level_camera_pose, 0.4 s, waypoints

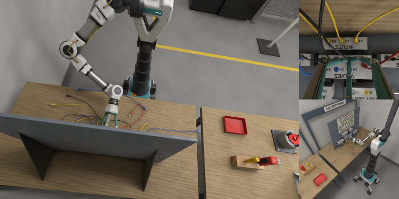R -130 1041 243, -14 28 -95, 84 -48 -27, 3, tips 0 -7 199, 7 3 197, -8 4 196. Base. Camera 1964, 12 89 44, 99 -13 0
R468760311486528405584452473003t500500500i500500500m500500500 B500500500

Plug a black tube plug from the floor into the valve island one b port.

R468760311486528405584452473004t500513496i483492492m515492493
